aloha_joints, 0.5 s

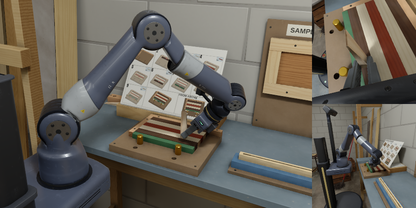R joints 51 50 73 26 91 33, 394 -259 85, 1 67 -74, 100 -2 0, 15. Torso joints 507. Base. Camera -556 -619 601, 83 42 -38, 46 -89 2
[0.891, 0.872, 1.277, 0.448, 1.594, 0.574, 0.14, 0.507, 0.000, 0.000, 0.000]

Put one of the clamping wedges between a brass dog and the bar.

[0.819, 0.653, 1.483, 0.155, 1.188, 0.765, 0.00, 0.507, 0.000, 0.000, 0.000]
